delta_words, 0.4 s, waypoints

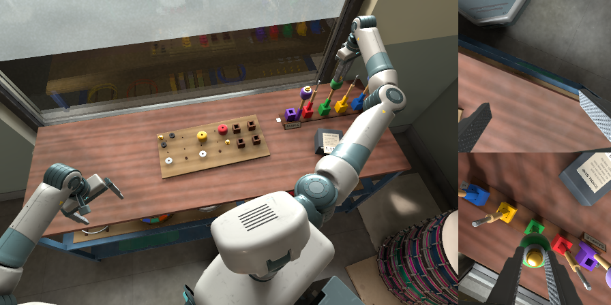R 500 906 908, 0 100 0, -84 0 -55, 31. L -460 924 296, 0 100 0, -74 0 -67, 128. Base. Camera 1176, -1 87 49, 100 1 0

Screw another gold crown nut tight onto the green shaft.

R right 0 ccw 61 L tipaway 0 B500500500
